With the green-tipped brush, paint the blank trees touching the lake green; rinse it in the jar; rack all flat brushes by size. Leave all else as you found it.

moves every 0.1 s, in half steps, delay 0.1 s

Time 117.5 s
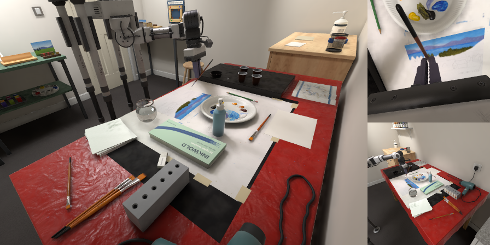C535 R510570451511599491444499417005e497532544

hold
R499518504
R498534506
R498540506
R499532504
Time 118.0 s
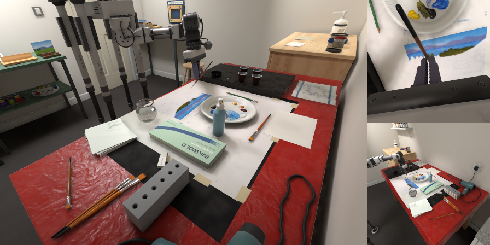C535 R510574451512599491444499417005e497534545

R499518504
hold
hold
hold
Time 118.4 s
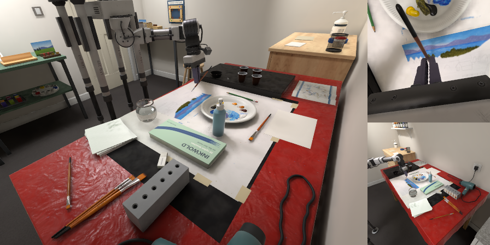C535 R510578452512599491444499417005e497536546

R511524512
R519546521500502500500
R517544517
R512524505
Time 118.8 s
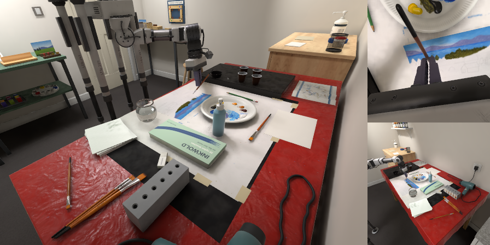C535 R512585455511599491443499418005e496539549

R512518492
R516520487
R504506495
R491488508
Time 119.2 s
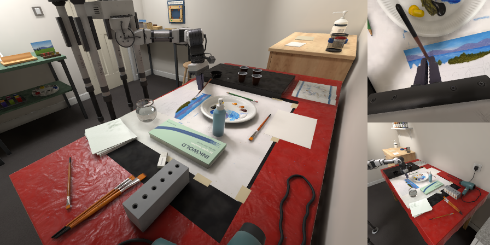C535 R515588454511599491443499418005e497541548

R490484509
R499494502
R510510491
R517516486
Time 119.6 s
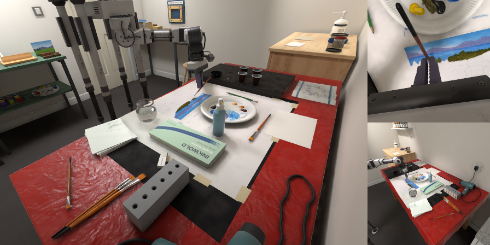C535 R514586454511599491443499418005e496540549

R505506497
R490488509
R489484517
R496494515
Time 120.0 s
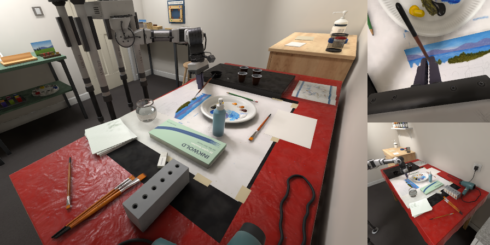C535 R514586454512599491443499418005e497540548

R509510502e499514502
R515518492
R505506497
R491488508
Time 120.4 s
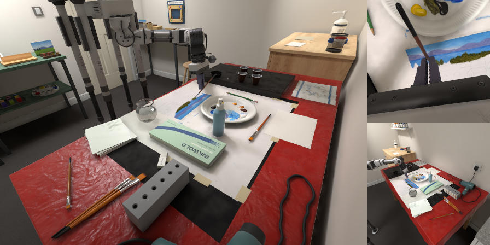C535 R515588455511599491443499418005e496541549

hold
R500494500
R513510490
R517516486
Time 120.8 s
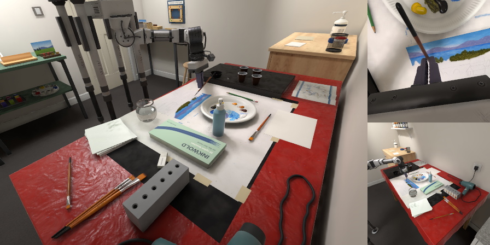C535 R514586456511599491443499418005e496541550

R504506495
R488488511
R490478525
R500480528
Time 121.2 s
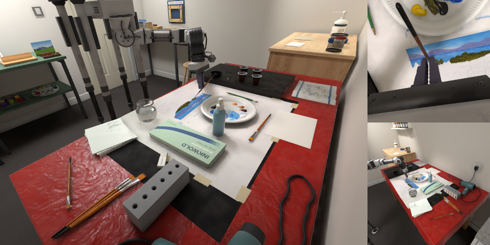C535 R515586456512599491443499418005e496541549

R505488519
hold
hold
hold
hold
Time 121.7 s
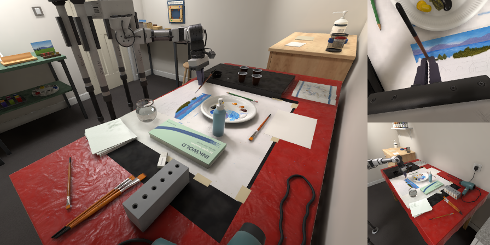C535 R515584459511599491443499418005e496539553

R489504485
R480508473
R484512476
R499512489
R513516490
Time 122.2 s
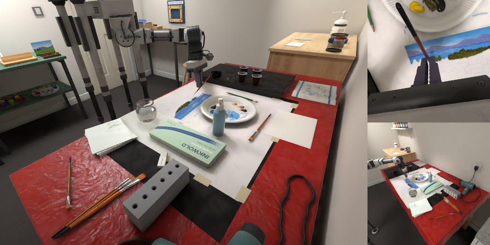C535 R512585455512599491443499418005e496540550

R517520488
R504506495
R491488508
R492484506
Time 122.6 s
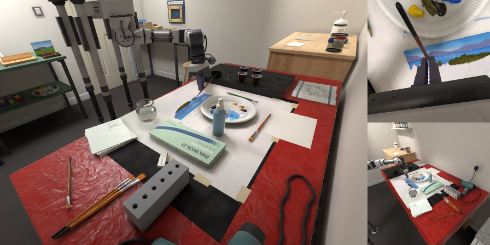C535 R514587454511599491443499418005e496540549

R504496498
R516510487
R519516487
R505504497
